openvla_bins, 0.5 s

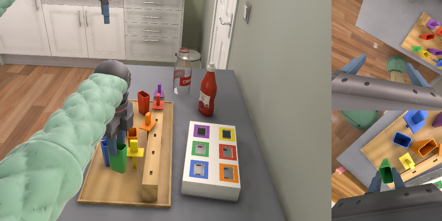R -132 99 806, -3 83 55, 41 -49 77, 30. L -242 -380 1190, -4 83 56, 25 55 -80, 110. Camera 690, 4 -83 -56

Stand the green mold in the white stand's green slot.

156 82 111 127 147 140 66 128 128 128 128 128 128 255
